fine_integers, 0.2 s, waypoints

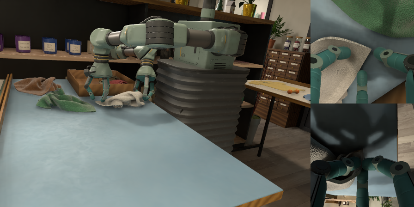R 339 28 27, 22 45 -87, -68 71 20, 2, tips 0 -11 144, 7 4 142, -7 4 142. L 534 -3 30, 0 0 -100, 93 -36 0, 40, tips 0 28 147, 25 -14 147, -24 -14 147. Base. Camera 805 972 320, -47 -84 -28, -88 46 10
33870,2754,2710,-9465,25476,5055,210,0,-1111,14357,656,414,14216,-696,449,14190,53380,-275,3030,-25872,-17812,-14,4049,0,2823,14672,2479,-1373,14682,-2431,-1423,14651,0,0,0

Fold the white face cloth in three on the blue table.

33876,2733,2729,-9464,25476,5056,0,0,122,13836,-657,-359,13463,515,-326,13452,53324,-310,2910,-25872,-17811,-15,4034,0,2820,14677,2472,-1357,14686,-2415,-1426,14656,2,-6,-1
